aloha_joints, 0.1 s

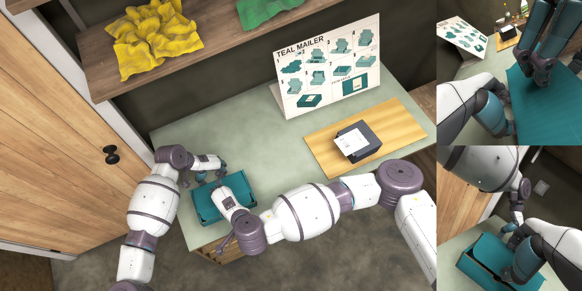R joints 91 14 -85 112 17 -90 82, 657 199 120, 27 5 -96, 94 17 28, 47, tips 21 23 153, 30 91 155, 6 91 154. L joints 92 42 -76 74 102 -72 -48, 781 217 38, -17 11 -98, -22 96 14, 45, tips 21 -25 153, 30 -90 154, 6 -90 154. Torso joints 485. Base. Camera 335 148 1200, 44 0 -90, -29 -95 -15
[1.606, 0.730, -1.325, 1.289, 1.784, -1.255, -0.842, 0.37, 0.021, -0.025, 0.153, 0.030, -0.090, 0.154, 0.006, -0.090, 0.154, 1.584, 0.248, -1.490, 1.947, 0.302, -1.570, 1.424, 0.40, 0.021, 0.023, 0.153, 0.030, 0.091, 0.155, 0.006, 0.091, 0.154, 0.485, 0.000, 0.000, 0.000]

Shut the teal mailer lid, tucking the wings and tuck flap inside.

[1.606, 0.729, -1.325, 1.286, 1.785, -1.255, -0.843, 0.37, 0.021, -0.025, 0.153, 0.030, -0.090, 0.154, 0.006, -0.091, 0.154, 1.579, 0.249, -1.497, 1.943, 0.284, -1.563, 1.428, 0.37, 0.022, 0.026, 0.152, 0.030, 0.091, 0.155, 0.006, 0.091, 0.154, 0.485, 0.000, 0.000, 0.000]
